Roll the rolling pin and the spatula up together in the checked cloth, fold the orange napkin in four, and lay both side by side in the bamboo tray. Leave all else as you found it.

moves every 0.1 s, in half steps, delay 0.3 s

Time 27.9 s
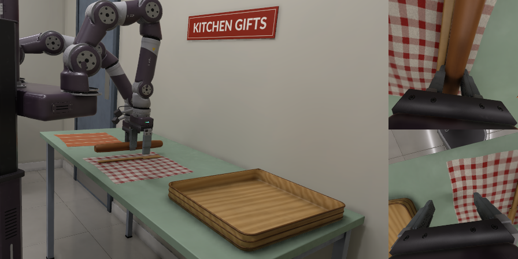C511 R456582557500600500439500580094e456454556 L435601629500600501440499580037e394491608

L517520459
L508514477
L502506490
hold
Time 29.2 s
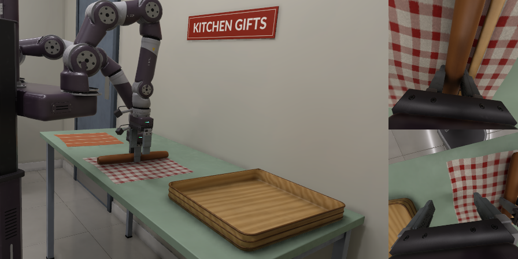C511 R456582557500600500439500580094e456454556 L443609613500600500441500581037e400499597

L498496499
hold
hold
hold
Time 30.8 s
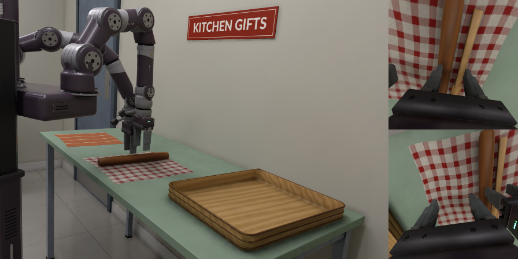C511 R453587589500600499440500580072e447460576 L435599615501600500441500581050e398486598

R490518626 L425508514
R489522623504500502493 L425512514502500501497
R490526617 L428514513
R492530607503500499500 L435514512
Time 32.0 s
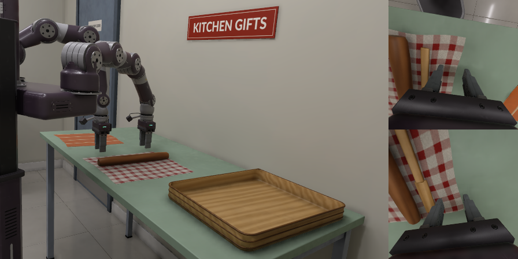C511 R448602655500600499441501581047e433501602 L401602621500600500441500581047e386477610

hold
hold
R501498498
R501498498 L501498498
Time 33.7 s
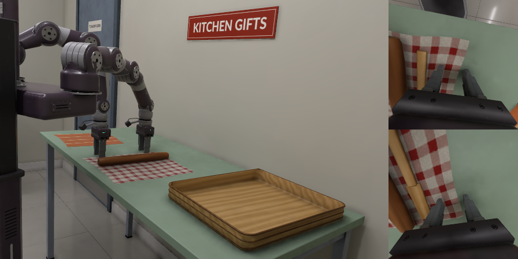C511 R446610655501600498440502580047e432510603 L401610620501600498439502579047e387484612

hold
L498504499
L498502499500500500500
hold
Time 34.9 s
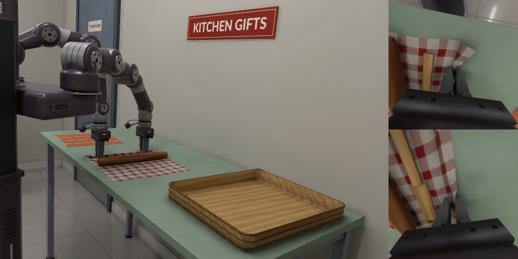C511 R446611655501600498439502580011e431512602 L401611620501600498439502579009e387486612

hold
R500498491 L499496493
R503488488 L502486490
R510472483 L509472485
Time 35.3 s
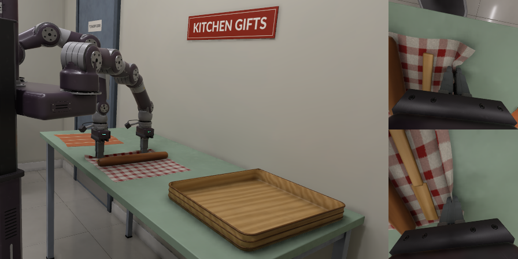C511 R446611655501600498439502580002e431512602 L401611620501600499439502579009e387486612

R515458476 L515462476
R517458468 L519462469
R521462464 L523466464
R526468463 L526468463
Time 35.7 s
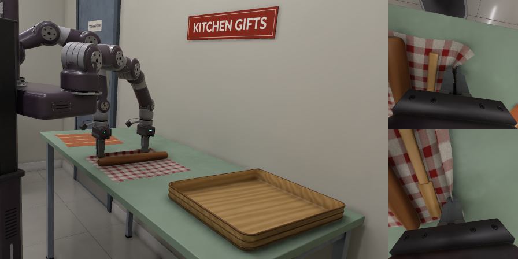C511 R448607653501600499439502580002e433506602 L402607618501600499439502579008e388483610

R527472462 L526472463
R527478460 L527478462
R527482460 L530482459
R529488456 L531488457
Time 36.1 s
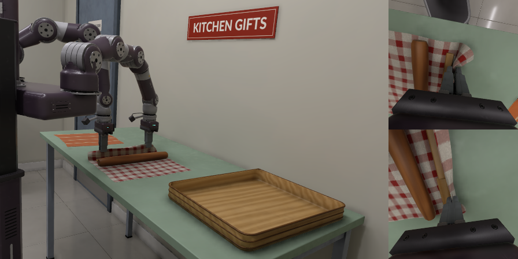C511 R453600645501600499439502580002e436494600 L408600611501600499439501579008e390476603

R530494454 L529494456
R529498456 L529500456
R529500456 L532502455
R529504456 L531504457
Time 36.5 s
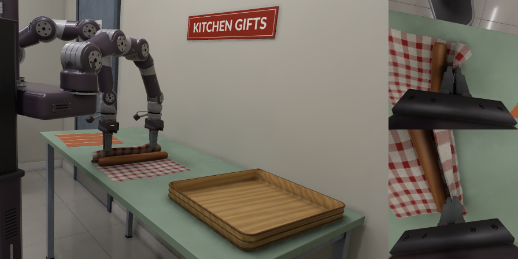C511 R460597636501600499439502580002e441486597 L415597602501600499439501579008e393473595

R529506456 L529506456
R528512458 L528512458
R527512462 L527514462
R518512471 L519512469
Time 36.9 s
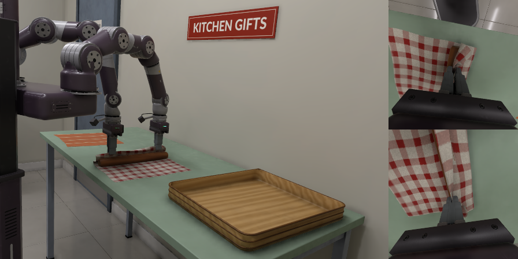C511 R468598627501600499439502580002e447484593 L422598592500600499439501579008e397475588

R511508481 L511508481
R504504491 L504502491
R500500496500500500520 L499500497500500500514
R499498497 L499500497
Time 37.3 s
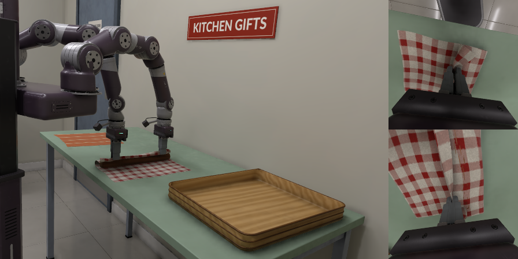C511 R473601620501600498439502580002e452484589 L427601585501600499439501579008e400479581

R499496497
R499496497 L499498497
hold
hold
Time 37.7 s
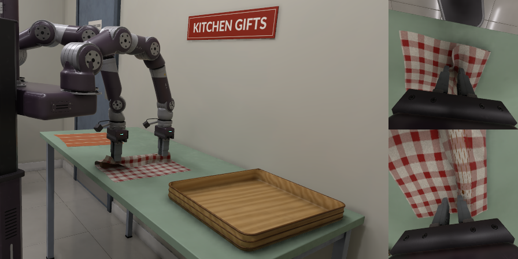C511 R474601619501600498439502580022e453485589 L428601584500600499439501579022e400480580

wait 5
R496498500 L496498498
hold
hold
hold
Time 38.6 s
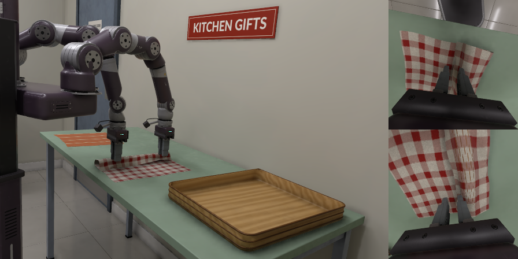C511 R474601618501600498439502580022e453484589 L428601584501600499439501579022e400480580

R496488498 L498488499
R496476498501502498500 L495478502
R488466497501510498500 L489466510
R478464494500522500508 L482460525
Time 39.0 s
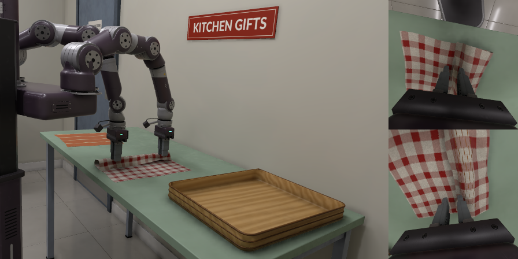C511 R473601618501600498439502580022e453484589 L428601584500600499439501579022e400480580

R466474493500540500500 L469464547
R453488492500556500514 L458474567
R444496492500564500500 L450478578
R443498489501568503515 L445480585
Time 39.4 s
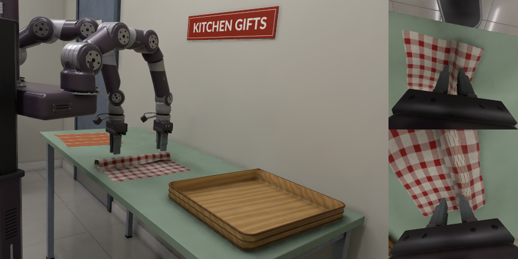C511 R471594618501600499450502587030e451478588 L426593588501600499439501579022e398473582

R443498489502570501500 L445482585
R441500488502570501514 L445482585
R441500488502570501500 L444480587
R444500487502566501515 L444482587
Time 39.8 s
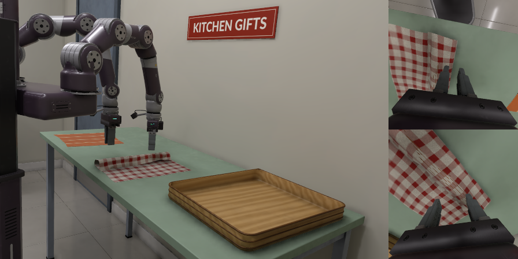C511 R459594616500600499497501600059e445474589 L415589605501600498439502579022e391467594

R451504491502556501500 L445482585
R464510492500544500506 L445482585
R478512494499526502500 L448482584
R490512498499512502500 L453484577
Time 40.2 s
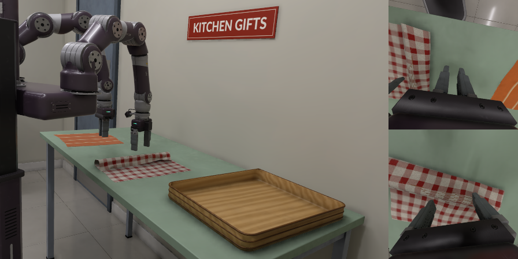C511 R447594613500600500546500589088e438472590 L403585624501600498439502579022e382464608

R496506498 L464488558
L477492536
L488494516
hold
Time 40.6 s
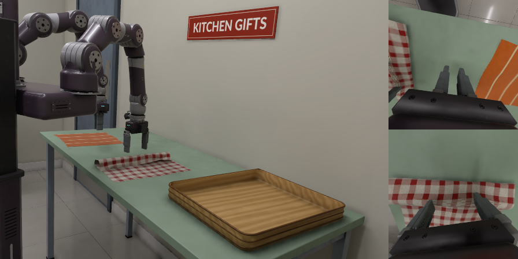C511 R443597613500600499561501579094e436473591 L392582641501600498439502579022e372462618

hold
hold
hold
hold
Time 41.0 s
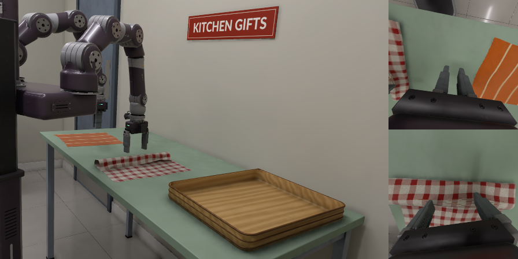C511 R443597612500600500561501579094e436473591 L390581644501600498439502579022e369462621

hold
R501498498
L501498498
R499500497
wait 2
R497508501
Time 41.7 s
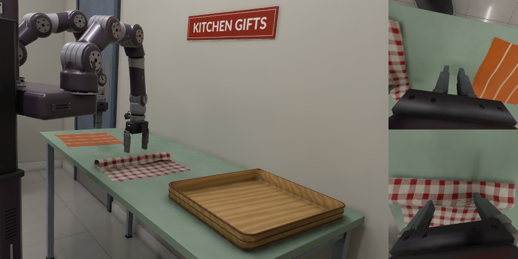C511 R443597613500600500561501579094e436474591 L390581645501600499439501579022e369462621

R497518505503498499500
R498520504
R502518496
R511510481
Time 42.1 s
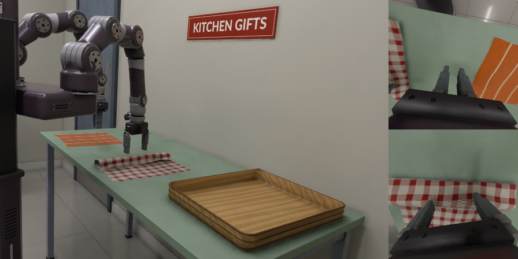C511 R443599613500600500561500579094e436474592 L390581644501600499439501579022e369462621

R522504466
R529504456
R533504453
R535504452
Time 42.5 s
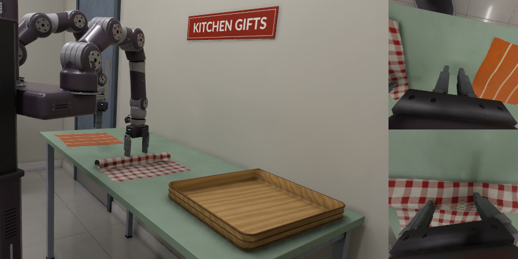C511 R445601611500600500561500580094e437477592 L390581645501600499439502579022e369462621

R532502455
R522496466
R511490481
R496480505
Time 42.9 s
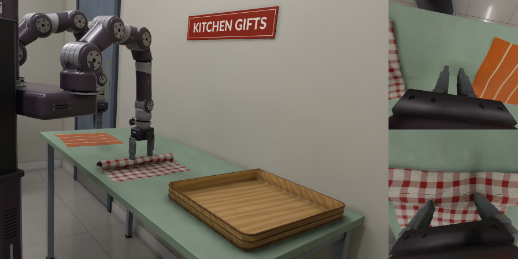C511 R452601602500600501561500580094e444476587 L390581644501600499439502579022e369462621

R480474524
R471480535
R467490538
R477496525
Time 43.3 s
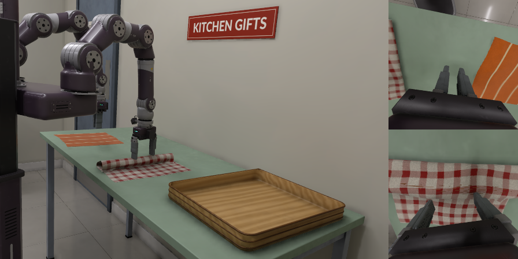C511 R454599600500600501561499580094e446474585 L390581644501600499439501579022e369462621

hold
hold
hold
R496508505
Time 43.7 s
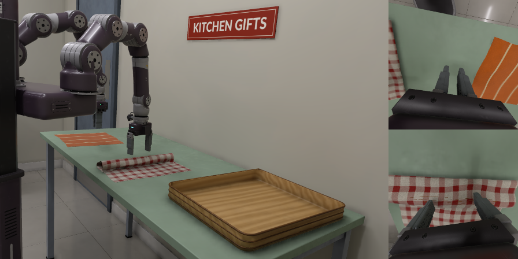C511 R448597606500600500561500580094e440473588 L390581645501600499439502579022e369462621

R491518509498502499500
R493520506
R498518499500500500500
R509510486
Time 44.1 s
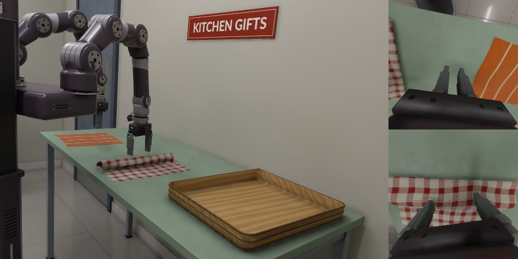C511 R448598607500600500561500579094e440473589 L390581644501600499439501579022e369462621

R518502471
R527504460
R532504455
R533504453
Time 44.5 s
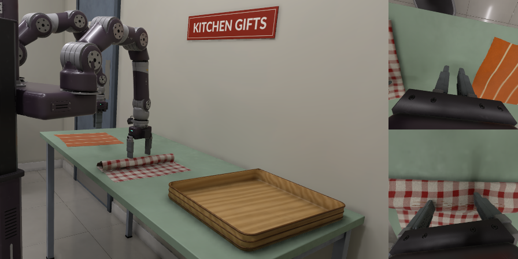C511 R449601606500600499561501579094e441477590 L390581645501600499439502579022e369462621

R533504452
R533504453
R529502456
R518494471
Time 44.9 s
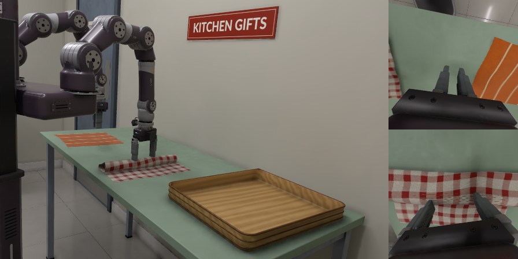C511 R456601597499600500561501579094e447476585 L390581644501600499439502579022e369462621

R506486487
R489478515
R472478536 L496498498
R464484545
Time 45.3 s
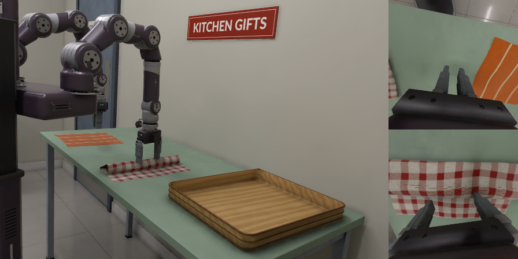C511 R461601590500600500561500579094e453475580 L390581644501600499439501579022e369462621

R465490543
R478496523
R493498506
hold
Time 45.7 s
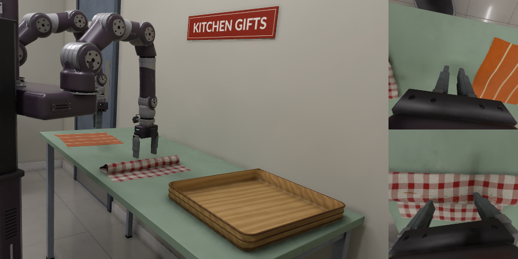C511 R455597598500600500561500579094e448472583 L390581644501600499439501579022e369462621

hold
R511494496500498500500 L509502485
R525488494500494500500 L523506464
R539484492500484500500 L542510438
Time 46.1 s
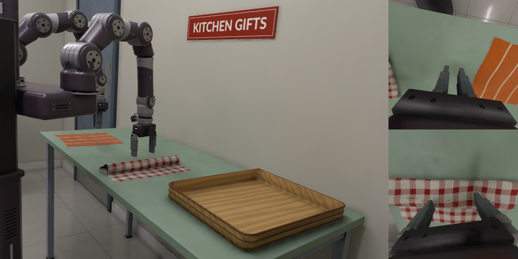C511 R454597600500600500561500579094e445472585 L390581644501600499439501579022e369462621

R549486490500472500493 L560512418500502500505
R551492490500458500500 L571516405
R550498492500446500492 L573518399500500500504
R546502495500442500500 L573518399
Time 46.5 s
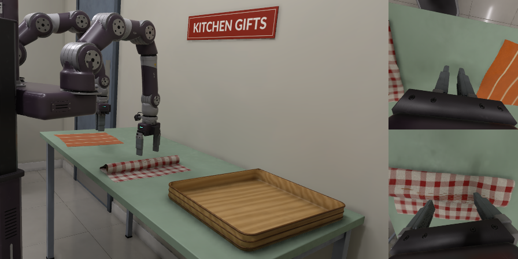C511 R460595599500600500554500584091e448471582 L397583635500600499439501579024e374462616

R545504494501442498492 L571518399501500498504
R545502494501440498500 L574516398
R543502493500440500492 L574516398498500499504
R545502494501442498500 L572518397
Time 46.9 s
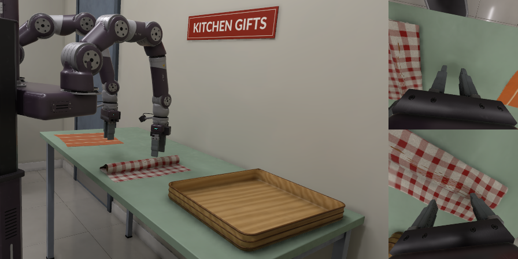C511 R471595598499600500516500599071e455472579 L414587614499600500439500579035e387466602

R545502494501442498491 L572518397499500497503
R545504494501444498500 L571518399499502497500
R540508490498450499493 L570518400498502499504
R534518485498464499500 L564522410
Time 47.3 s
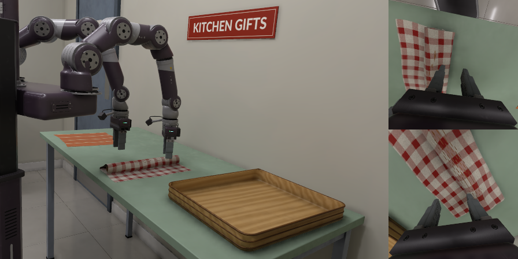C511 R482596596499600501471499596054e461475576 L430591592499600500439499579042e396472586

R528524482501478498500 L555526424
R517524482501488498500 L545528437
R509518486 L534528450
L523524464
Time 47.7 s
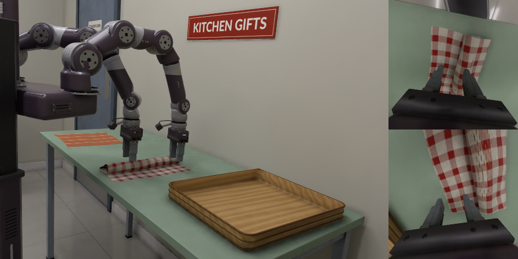C511 R491599594499600500442499581047e466479573 L446596572499600501440499580046e402483572

L513514477
L505506489
hold
hold
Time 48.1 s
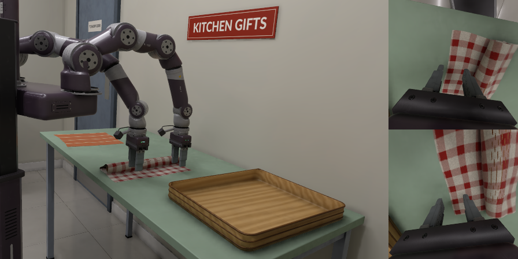C511 R493603592500600500439499579047e468483572 L453602562499600500440499580046e405494565

hold
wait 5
R496506500 L495506502
R495516502502500501500 L494514504502500501500
R494524504 L496524505504500502500
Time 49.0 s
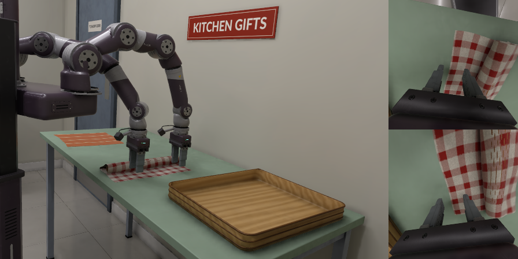C511 R493603592500600500439500579047e468483572 L453603562500600500440500580046e405495564

R495530502502502501500 L496530505
R495528502 L495528502503498499500
R497520501 L497520501
R498512499 L496514498500500500500
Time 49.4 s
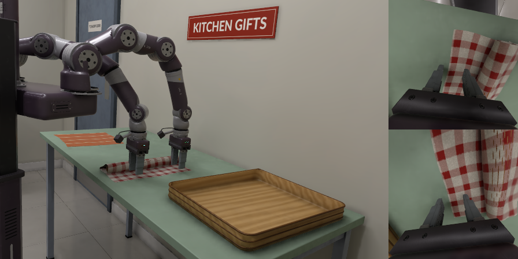C511 R492606592499600501439499579047e469486572 L453606562499600501440498580046e405499564

R496506498 L498506499
hold
hold
R496504498500500500460 L496504498500500500460
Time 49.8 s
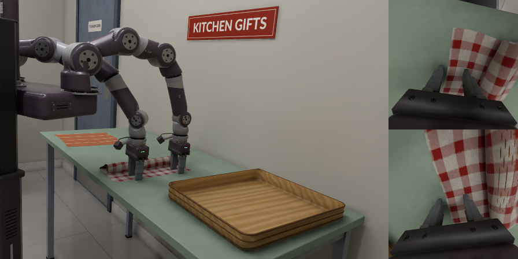C511 R492611593499600501440498580047e469491573 L453611563499600502439498579046e405504564

R495504497500500500460 L496504498500500500460
R495504497500500500460 L495506497500500500468
R497504497500500500491 L496506498
hold
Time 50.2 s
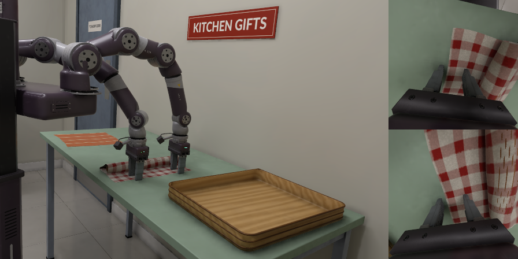C511 R492611593499600501440498580047e469491573 L453611563499600502439498579032e405504564

R497504497500500500495
R497504497500500500495
hold
hold
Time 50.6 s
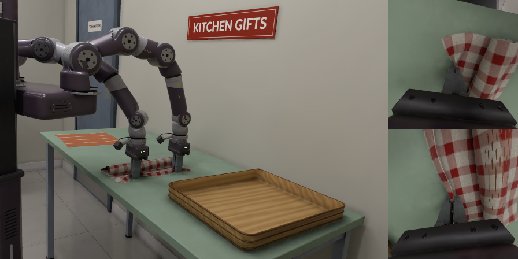C511 R492611593499600502440498580010e469491573 L453611563499600502439498579002e405504564

hold
R496496500 L493498501
R492486503 L491488505
R489470510 L488470512
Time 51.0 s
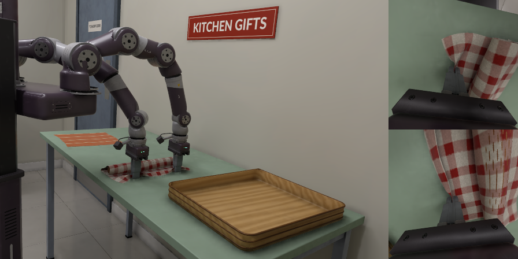C511 R492611593499600502440498580002e470491573 L453611563499600502439498579002e405504564

R483458517 L483456517
R478456523 L479456521
R478460527 L477460527
R478464529 L475464530
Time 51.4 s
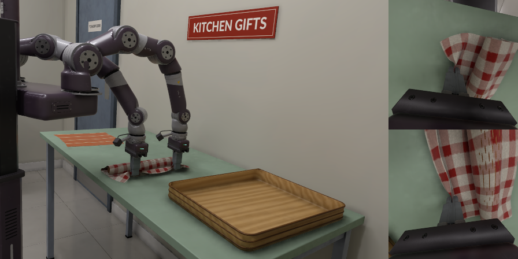C511 R491607594499600502440498580002e468488573 L451607565499600502439498579002e405499565

R475468530 L474468532
R471476535 L471476535
R469482539 L470484537
R469490539 L469490539
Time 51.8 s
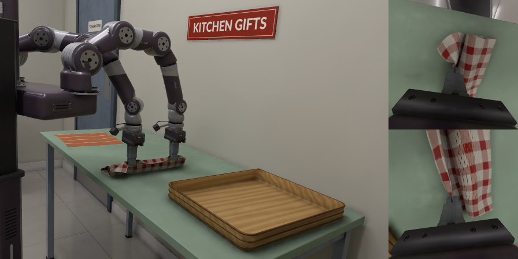C511 R486599600499600502440498580002e464480576 L446599571499600502439498579002e404488569

R469496539 L469496539
R469508539 L470506537
R472514536 L471516535
R479514526 L478514527
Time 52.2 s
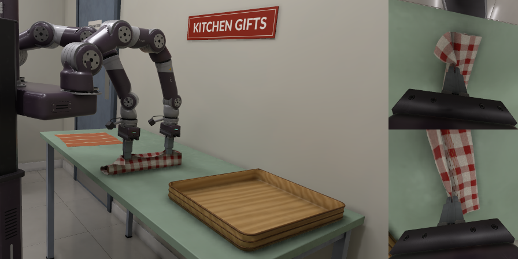C511 R480596609499600502440498580002e458478581 L440596579499600502439498579002e402482574

R483510517 L485510517
R490504507 L490504507
R496498500500500500518 L495500502501500498518
R498498499
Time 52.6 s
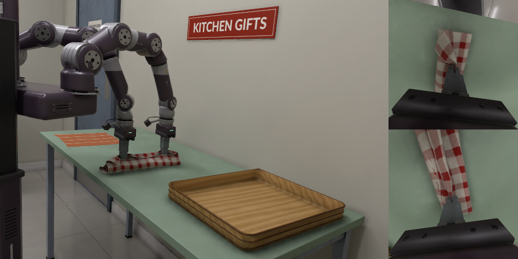C511 R475599616499600501440498580002e454481585 L435599586499600501439498579002e401481579

hold
L498498499
R497498501
R492498507 L491500505
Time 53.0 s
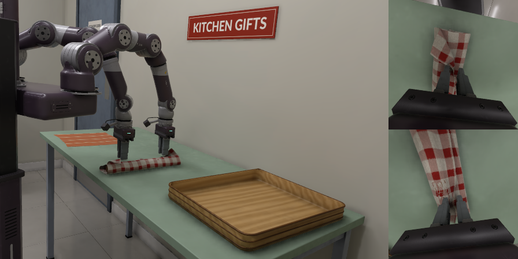C511 R474599616499600501440498580020e454482586 L434599586499600502439498579020e400481580

R484500515 L484502515
R478498523 L479500526
R476490528500500500509 L475492530500500500509
R478464527 L477464527
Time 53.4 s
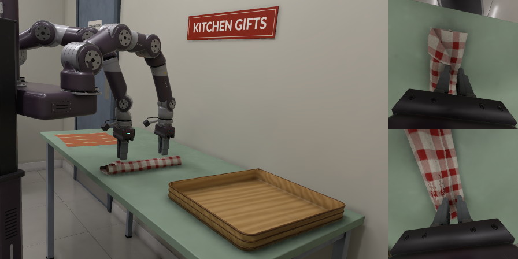C511 R473600617499600501440498580020e454482587 L433600587499600502439498579020e400481580

R481438522502500501527 L481438522502500501525
R486436516 L485436513
R490450508 L490450508
R494472504 L496472505
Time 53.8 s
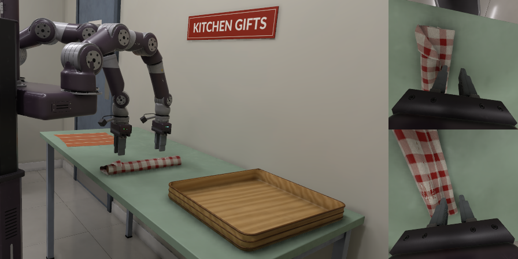C511 R469595624499600501440498580043e450481589 L429595593499600502439498579043e398477585

L497490501
hold
hold
hold
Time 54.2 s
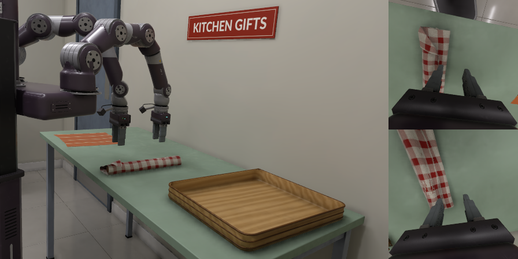C511 R467586625498600502440497580047e447473588 L428586595499600502439498579047e394468585

B501504498
B502510495
B503518491
R494496504 B505526487
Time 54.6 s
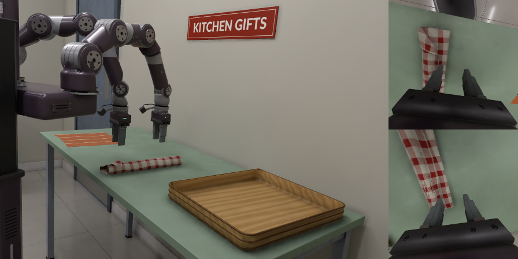C511 R467586625498600502440497580047e447473588 L428586595499600502439497579047e394468585

B506533484
B507539481
B509544478
B510550475
